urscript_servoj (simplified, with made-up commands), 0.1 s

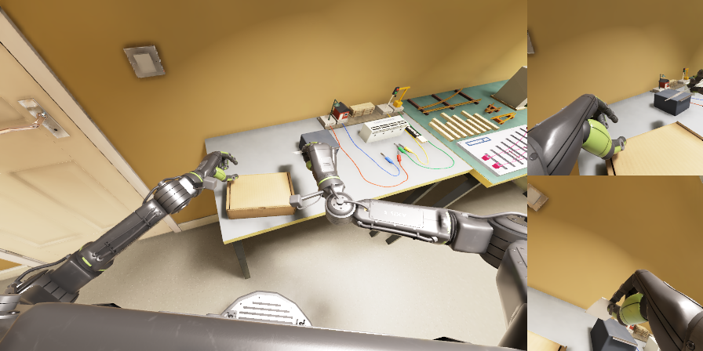R joints 56 43 -93 112 -43 -62 111, 548 -86 167, 78 24 -58, 58 7 81, 0, tips 15 40 124, 17 52 125, 7 45 65, -10 41 58, -22 41 52. L joints 11 42 -32 118 9 -35 72, 499 133 120, 40 -56 -73, -91 -14 -39, 17, tips 15 -24 124, 15 -69 125, 6 -43 74, -10 -40 66, -21 -39 60. Torso joints 457. Base. Head 5 52. Camera 97 6 618, 61 5 -79, 8 -100 0
right: servoj([0.9803, 0.7488, -1.6280, 1.9522, -0.7527, -1.0801, 1.9447])
right: rq_move(255)
right: set_thumb([0.015, 0.040, 0.124])
right: set_index([0.017, 0.052, 0.125])
right: set_middle([0.007, 0.045, 0.065])
right: set_ring([-0.010, 0.041, 0.058])
right: set_little([-0.022, 0.041, 0.052])
left: servoj([0.1870, 0.7415, -0.5644, 2.0544, 0.1554, -0.6139, 1.2523])
left: rq_move(211)
left: set_thumb([0.015, -0.024, 0.124])
left: set_index([0.015, -0.069, 0.125])
left: set_middle([0.006, -0.043, 0.074])
left: set_ring([-0.010, -0.040, 0.066])
left: set_little([-0.021, -0.039, 0.060])
set_torso([0.457])
set_base([0.000, 0.000, 0.0000])
set_head([0.0822, 0.9114])

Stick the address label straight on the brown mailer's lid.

right: servoj([0.9209, 0.6428, -1.6147, 2.0022, -0.7270, -1.2408, 1.8418])
right: set_thumb([0.015, 0.044, 0.122])
right: set_index([0.018, 0.045, 0.123])
right: set_middle([0.007, 0.045, 0.064])
right: set_ring([-0.010, 0.042, 0.058])
right: set_little([-0.021, 0.041, 0.053])
left: servoj([0.1859, 0.7413, -0.5642, 2.0541, 0.1549, -0.6132, 1.2524])
left: set_little([-0.021, -0.039, 0.059])
set_base([0.000, 0.000, 0.0001])
